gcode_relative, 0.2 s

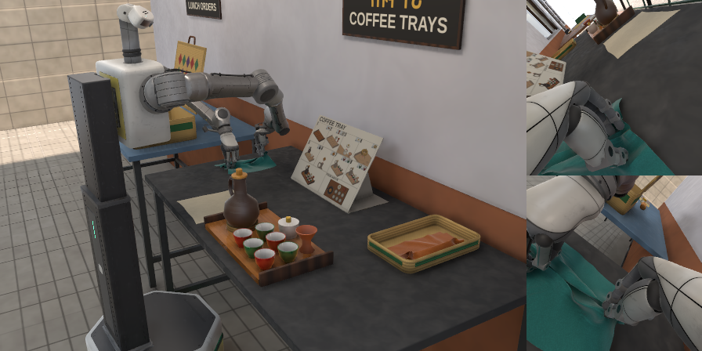R 664 135 56, 1 -1 -100, 9 100 -1, 0, tips 18 45 135, 26 52 135, 8 55 136, -11 47 60. L 509 173 18, 0 -2 -100, 14 99 -2, 27, tips 13 -19 134, 25 -61 135, 6 -62 136, -11 -44 71. Base. Camera -568 -1825 828, 50 79 -36, 84 -55 -4

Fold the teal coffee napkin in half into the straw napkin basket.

T2 G91 G1 X0.2 Y-1.2 Z-1.4 A-0.4 B0.0 C-0.3 S26.5
